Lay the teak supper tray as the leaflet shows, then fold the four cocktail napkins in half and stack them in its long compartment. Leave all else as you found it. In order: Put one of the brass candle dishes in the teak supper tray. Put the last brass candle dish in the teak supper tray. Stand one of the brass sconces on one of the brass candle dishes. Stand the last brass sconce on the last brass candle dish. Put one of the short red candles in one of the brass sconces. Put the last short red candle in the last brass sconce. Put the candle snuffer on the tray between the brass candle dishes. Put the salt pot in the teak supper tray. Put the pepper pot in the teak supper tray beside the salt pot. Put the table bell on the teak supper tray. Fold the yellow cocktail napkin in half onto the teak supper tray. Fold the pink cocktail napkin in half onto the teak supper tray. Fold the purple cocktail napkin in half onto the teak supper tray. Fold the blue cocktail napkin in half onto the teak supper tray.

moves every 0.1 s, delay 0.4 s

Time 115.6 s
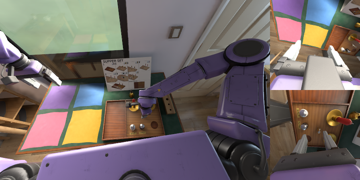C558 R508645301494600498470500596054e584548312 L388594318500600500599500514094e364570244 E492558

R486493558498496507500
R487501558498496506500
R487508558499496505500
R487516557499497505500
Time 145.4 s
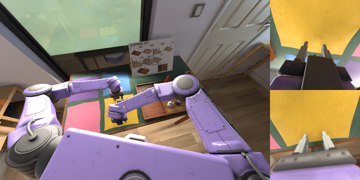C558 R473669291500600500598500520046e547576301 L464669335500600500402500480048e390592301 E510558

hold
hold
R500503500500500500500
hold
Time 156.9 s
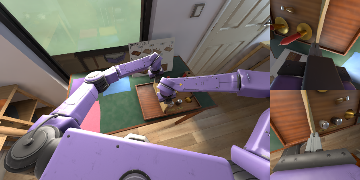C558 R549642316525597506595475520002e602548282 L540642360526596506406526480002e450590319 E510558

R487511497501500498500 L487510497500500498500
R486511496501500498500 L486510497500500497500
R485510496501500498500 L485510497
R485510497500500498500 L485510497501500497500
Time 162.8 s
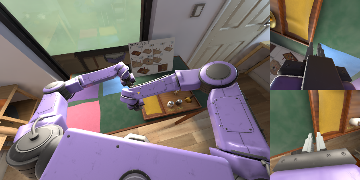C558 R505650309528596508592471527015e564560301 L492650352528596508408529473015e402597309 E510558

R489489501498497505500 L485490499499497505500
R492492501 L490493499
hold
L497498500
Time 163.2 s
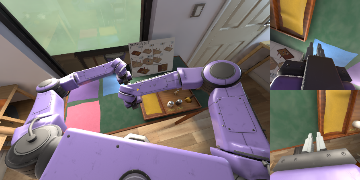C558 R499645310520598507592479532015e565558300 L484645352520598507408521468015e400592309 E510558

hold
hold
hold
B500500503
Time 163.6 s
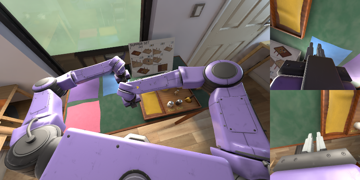C558 R497642310517598506592482534015e566558300 L481642352517598506408518466015e398589309 E510558

B500500512
B500500526
R499500499 L499500500 B500500541
R498500499 L498500500 B500500553
B500500563
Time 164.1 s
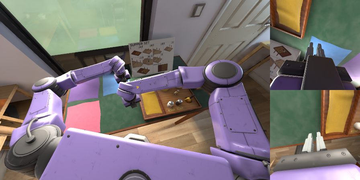C558 R497642310516598506592483534015e566558300 L481642352517598506408518466015e398589309 E510558

R498500500 L498500499 B500500571
B500500577
B500500581
B500500581
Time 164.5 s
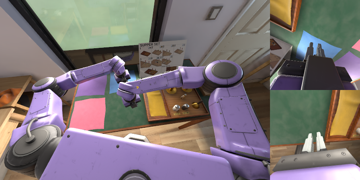C558 R496642310516598506592483534015e567558298 L481642352516598506408518466015e400589311 E510558

B500500578
B500500573
B500500565
B500500555
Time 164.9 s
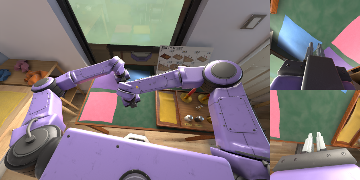C558 R496642310516598506592483534015e568558298 L480642352517598506408518466015e400589311 E510558

B500500543
L502500500 B500500531
R502500500 B500500517
L503500500
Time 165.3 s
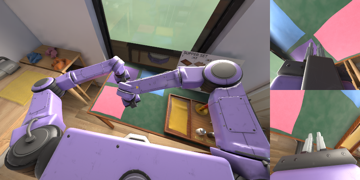C558 R496642310517598506592482534015e567558299 L480642352517598506408518466015e399589310 E510558

hold
hold
hold
hold
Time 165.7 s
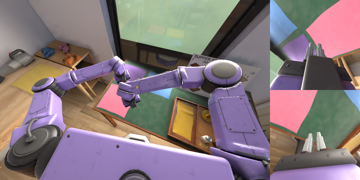C558 R496642310517598506592482534015e566558300 L481643352517598506408518466015e398589309 E510558

R499500502500497501532 L496500500500497501532
R498501505499495501500 L491501500499495501500
R497502508498491502500 L486502499498491502500
R496503510498488503500 L481503499498488503500
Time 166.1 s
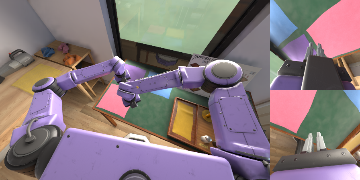C558 R496642310516598506592483534015e566558300 L481643352517598506408518466015e398589309 E510558

R494504512497485504500 L476504499497485504500
R494504514497483505500 L472505499497483505500
R494504516496482505500 L470505499496482505500
R494504516496481505500 L469505499496481505500
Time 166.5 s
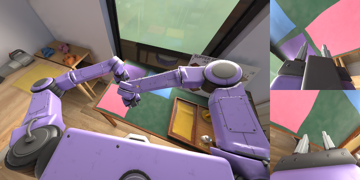C558 R496643311515599506590484540047e566559300 L478643352515599506410516461047e397589308 E510558

R493504517496481505500 L468505498496480505500
R493505517497480505500 L467505498496480505500
R492505517497480505500 L467505498496480505500
R491507517497480505500 L466507497496480505500
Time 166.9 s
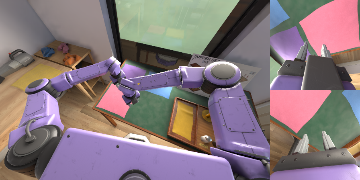C558 R494644316509599504583490555047e567560300 L470644352509599505417511445047e393588306 E510558

R487510516497480504500 L465510495497480504500
R484514516498480503500 L463514493498480503500
R480517516499479502500 L462517491499480501500
R478520516500480501500 L461520490499480500500
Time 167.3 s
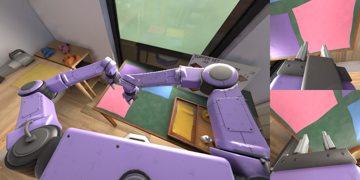C558 R492645321504600502569496572047e567562301 L460646351504600502431504428047e390587303 E510558

R479526515500481500500 L464526490500481500500
R481531513500483500500 L469531491500483500500
R487535509501488500500 L478535493500488500500e492509485
R493536506 L487536496500493500500
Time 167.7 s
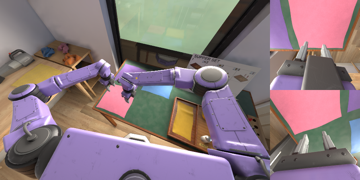C558 R487650326501600499552500585047e563566301 L449650349501600501447501415047e384587297 E510558

R497532503501497501500 L494532498
R499526501 L499526499
R500517500 L500517500
hold
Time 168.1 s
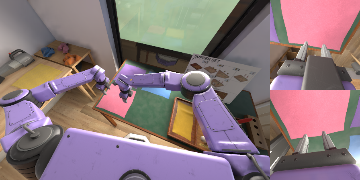C558 R482659330501600499537500593047e554572302 L440659347501600500463501407047e379587291 E510558

hold
hold
hold
R500504500 L500503500
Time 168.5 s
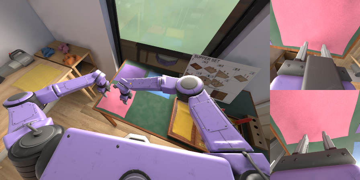C558 R481667330500600499536500593047e552578301 L439667346501600500464501407047e380591290 E510558

R500507500 L500507500
R500510500 L499510499
R500511499 L499511499
R500511499 L499511499
R499510499 L500510500
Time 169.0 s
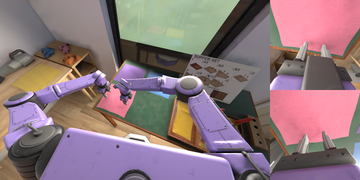C558 R481668330500600500536500593047e552578301 L439668346501600501464501407047e380591290 E510558

R499507500 L500507500
hold
R500502500
hold
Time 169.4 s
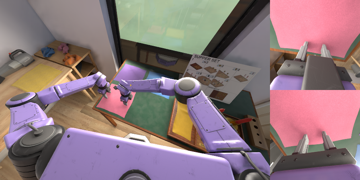C558 R481671330500600500536500593047e551580301 L439672346501600500464501407047e380592290 E510558

hold
R500502500500500500497 L500503500500500500497
hold
R500502500500500500497 L500503501500500500497
hold
R500502501500500500497 L500503501500500499497
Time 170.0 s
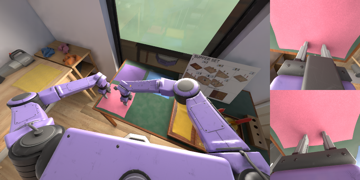C558 R481672330500600500536500593047e550582301 L438672347500600500464500407047e380593291 E510558

hold
R500502501500500500497 L500503501500500499497
hold
R500502501500500500497 L500503501500500500497
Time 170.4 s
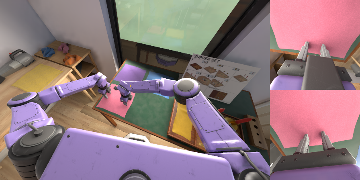C558 R481672330500600500536500593042e551582301 L438672346500600500464500407043e381593291 E510558

hold
R500502501500500500497 L500503501500500500497
hold
R500502501500500500497 L500503501500500500497
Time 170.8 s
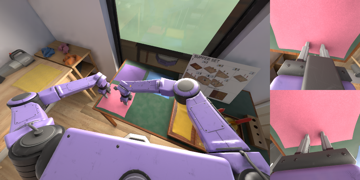C558 R481672330500600500536500593037e551582301 L438672346500600500464500407039e381593291 E510558

hold
R500502501500500500497 L500503501500500500497
hold
R500502501500500500497 L500503501500500499497
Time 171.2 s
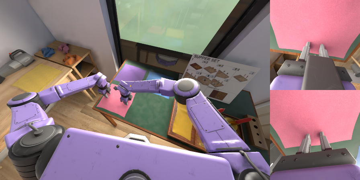C558 R481672330500600500536500593032e550582301 L438672346500600500464500407034e381593291 E510558

hold
R500502501500500500497 L500503500500500499497
hold
R501502501500500500497 L500503501500500500497
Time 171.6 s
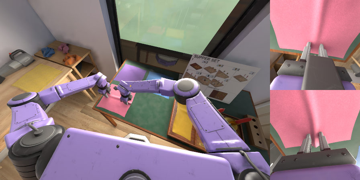C558 R481672330500600500536500593027e550582301 L438672347500600500464500407030e381593291 E510558

hold
R501502501500500500497 L500503501500500500497
hold
R500502501500500499497 L500503501500500500497
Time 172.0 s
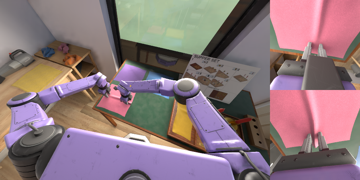C558 R481672330500600500536500593023e550582301 L438672346500600500464500407025e380593291 E510558

hold
R500502501500500500497 L500503501500500500497
hold
R501502501500500500497 L500503501500500499497
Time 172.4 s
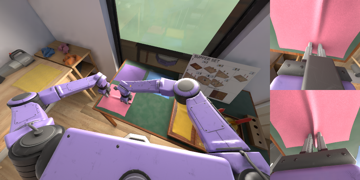C558 R481672330500600500535500594018e551582301 L438672346500600500464500407021e381593291 E510558

hold
R501502501500500500497 L500503501500500499497
hold
R501502501500500500497 L500503501500500500497
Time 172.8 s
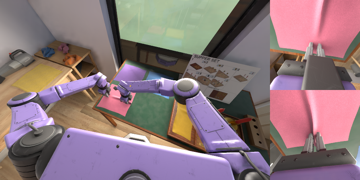C558 R481672330500600500535500594013e550582301 L438672347500600500464500407017e381593291 E510558

hold
L500503501500500500497
hold
L500503501500500500497
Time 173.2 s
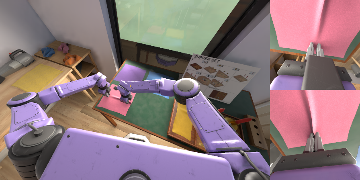C558 R481672330500600500535500594006e551582301 L439672347501600500464500407013e381593291 E510558

hold
hold
hold
hold
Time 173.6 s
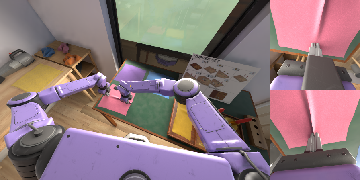C558 R481672330500600500535500594002e551582301 L439672346500600500464500407004e381593291 E510558

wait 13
R500502501499500500497
hold
hold
R501502501500500500504
hold
hold
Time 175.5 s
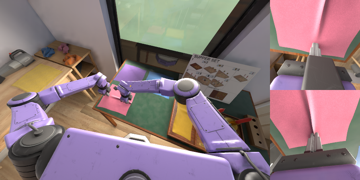C558 R481672330500600500535500594002e551582301 L439672347500600500464500407000e381593291 E510558

hold
L500500500
L500497500
L500494501
L500492501
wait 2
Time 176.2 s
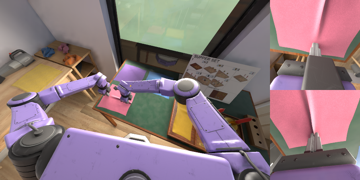C558 R481672330500600500535500594002e551582301 L439672346500600500464500407000e381592291 E510558

hold
hold
L500500500500500500540
L500500500500500500540
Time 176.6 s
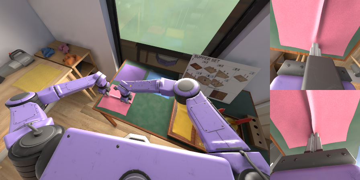C558 R481672330500600500535500594002e551582301 L439670346500600500465500407000e380592291 E510558

L500500500500500500540
hold
hold
hold
L501503501
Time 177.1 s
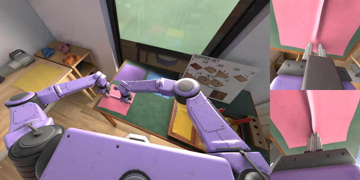C558 R481672330500600500535500594002e551582301 L439670346500600500464500407037e380592291 E510558

L501506501
L501508501
L500508501
L500507500
L500505500
hold
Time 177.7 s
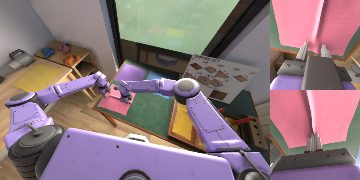C558 R481672330500600500535500594002e551582301 L439671346500600500464500407047e380592291 E510558

L500504500
hold
hold
L500504500500500500497
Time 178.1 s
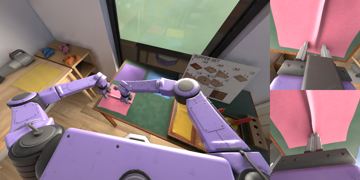C558 R481672330500600500535500594002e551582301 L439672347500600500464500407047e381592291 E510558

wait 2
L500504500500500500497
hold
L500504501500500500497
hold
L500504501500500499497
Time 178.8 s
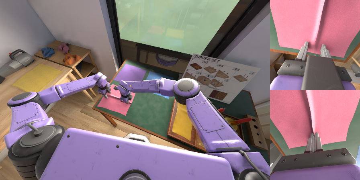C558 R481672330500600500535500594002e551582301 L439672347500600500464500407045e381592291 E510558

hold
L500504501500500499497
L500504501500500500500
L500504501500500500497
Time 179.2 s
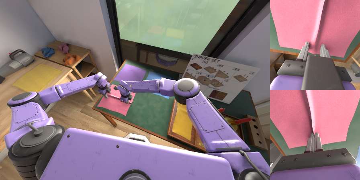C558 R481672330500600500535500594002e551582301 L439672347500600500464500407041e381592291 E510558

hold
L500504501500500500497
hold
L500504501500500500497
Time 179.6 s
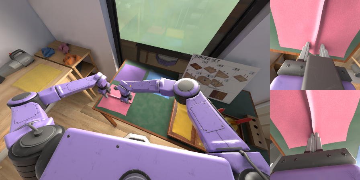C558 R481672330500600500535500594002e551582301 L439672347500600500464500407037e381592291 E510558

hold
L500504500500500500497
hold
L500504500500500500497
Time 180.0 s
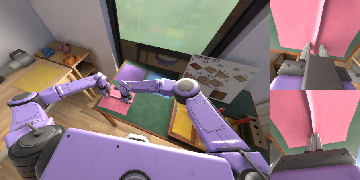C558 R481672330500600500535500594002e551582301 L439672347500600500464500407033e381592291 E510558

hold
L500504501500500499497
hold
L500504501500500500497
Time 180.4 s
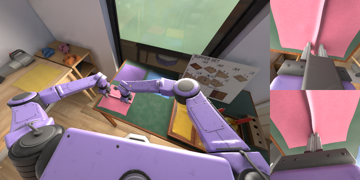C558 R481672330500600500535500594002e551582301 L439672347500600500464500407029e381592291 E510558

hold
L500504501500500500497
hold
L500504501500500499497
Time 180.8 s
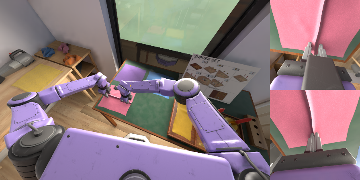C558 R481672330500600500535500594002e551582301 L439672347500600500464500407025e381592291 E510558

hold
L500504500500500500497
hold
L500504501500500500497
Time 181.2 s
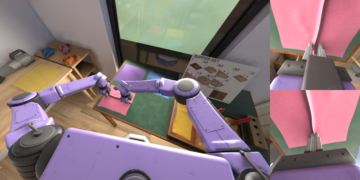C558 R481672330500600500535500594002e551582301 L439672347500600500464500407021e381592291 E510558

hold
L500504501499500500497
hold
L500504501500500500497
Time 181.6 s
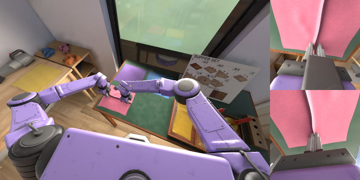C558 R481672330500600500535500594002e551582301 L439672347500600500464500407017e381592291 E510558

hold
L500504500500500500497
hold
L500504500499500500497
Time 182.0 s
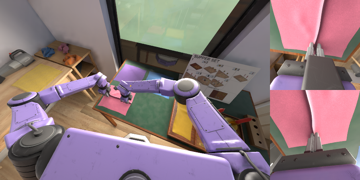C558 R481672330500600500535500594002e551582301 L439672347500600500464500407013e381592292 E510558

hold
hold
hold
hold
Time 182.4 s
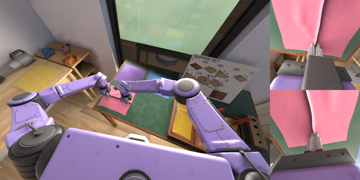C558 R481672330500600500535500594002e551582301 L439672347500600500464500407007e381592292 E510558

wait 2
R500499501 L500501500500500500497
R500496501 L500498500
R500492501 L500494500
R500488500 L500489500500500499504
R500484500 L500484499
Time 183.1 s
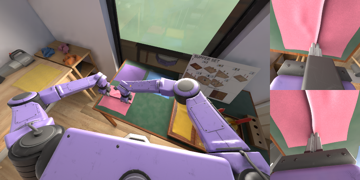C558 R481672330500600500535500594002e551582301 L439672347500600500464500407002e381592292 E510558

R500481499 L500481499
R501478500 L500478499
R501476500 L500476500
R500474501 L500474500
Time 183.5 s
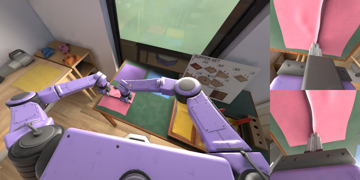C558 R481670330500600500535500594002e551580301 L439670346500600500464500407002e381592291 E510558

R500473500 L500473500
R500473500 L500472500e497494498
R500473499 L500472499
R500472500 L500472500
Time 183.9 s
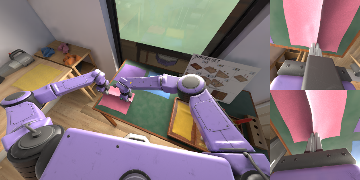C558 R481663330500600500535500594002e553576301 L439664346501600500464501407002e379589290 E510558

R500472500 L500472500
R500472500 L500472500
R500472500 L500472499
R500473499 L500473500
